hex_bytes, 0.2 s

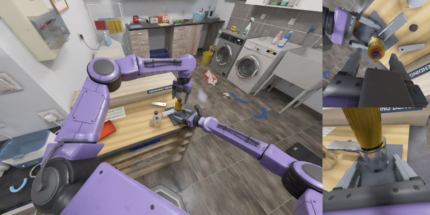R 128 569 454, -63 39 67, 73 0 69, 78. L 112 440 471, 0 100 -1, -86 0 52, 69. Base. Head 26 48. Camera 611, 0 74 67, 100 0 0

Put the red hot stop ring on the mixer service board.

8008008008008008002B9800806806800800800455800800800800800
